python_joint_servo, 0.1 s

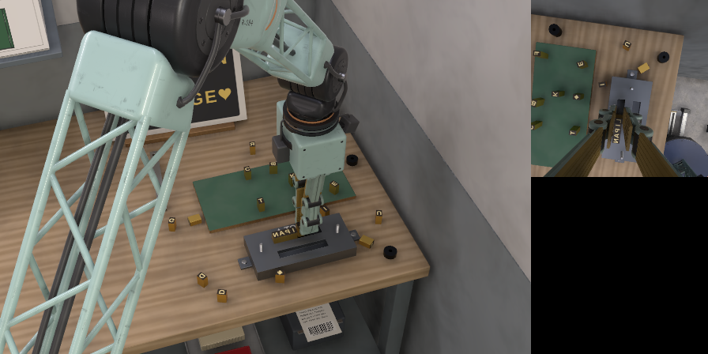R joints -9 38 99 0 43 46, 807 131 63, 0 1 -100, -60 -80 -1, 15. Torso joints 17. Base. Camera 30 -366 1077, 57 43 -70, 59 -81 -1
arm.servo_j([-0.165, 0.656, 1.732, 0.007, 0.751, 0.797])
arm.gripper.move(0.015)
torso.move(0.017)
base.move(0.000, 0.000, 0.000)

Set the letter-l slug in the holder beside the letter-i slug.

arm.servo_j([-0.167, 0.660, 1.737, 0.007, 0.739, 0.798])
arm.gripper.move(0.000)
